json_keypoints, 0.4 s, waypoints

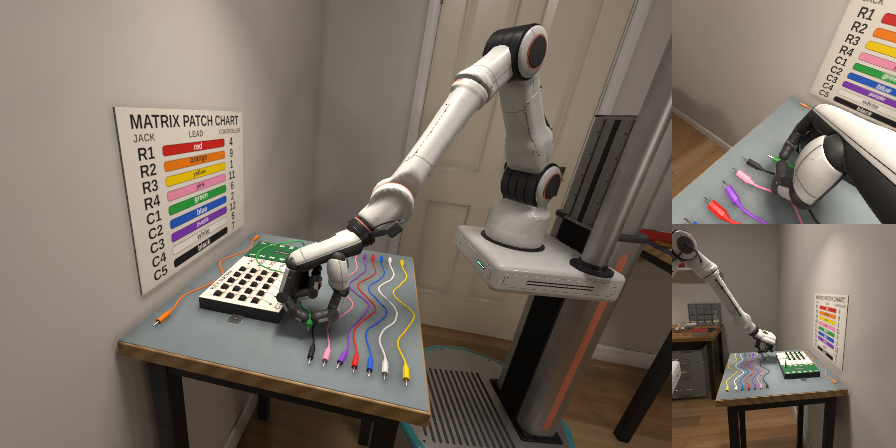R 627 375 30, 6 34 -94, 100 4 8, 0, tips 25 49 155, 27 72 158, 10 64 88, -15 62 79, -32 60 71. Base. Camera 587 861 413, 0 -94 -34, -100 -3 9
{"arm": {"points": [618.9, 333.8, 142.6, 616.7, 374.6, 29.3, 636.6, 375.4, 31.0], "thumb": [25.1, 48.9, 155.3], "index": [26.6, 72.1, 157.7], "middle": [9.6, 64.1, 87.8], "ring": [-14.8, 61.8, 78.5], "little": [-32.1, 60.3, 71.4]}, "base": [0.0, 0.0, 0.000]}

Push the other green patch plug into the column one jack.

{"arm": {"points": [611.9, 340.0, 190.6, 630.4, 366.3, 74.6, 649.6, 368.5, 79.8], "thumb": [26.2, 62.1, 149.3], "index": [29.9, 58.9, 148.6], "middle": [9.6, 64.0, 88.6], "ring": [-14.3, 61.5, 77.4], "little": [-31.3, 59.7, 72.1]}, "base": [0.0, 0.1, 0.000]}
